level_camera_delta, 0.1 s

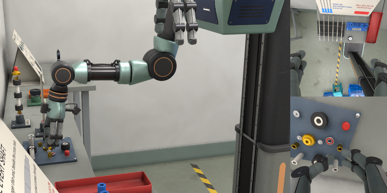R -308 521 1257, -22 97 -6, 51 6 -86, 13, tips 0 -17 145, 12 13 146, -12 13 146. L 49 97 774, 0 100 0, -27 0 96, 126, tips 0 75 145, 12 -74 147, -12 -74 147. Base. Camera 1436, 0 28 96, 100 0 0

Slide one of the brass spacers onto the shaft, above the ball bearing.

R500500500500500500497t500503499i500498500m500498500 L500500500500500500500 B500500500
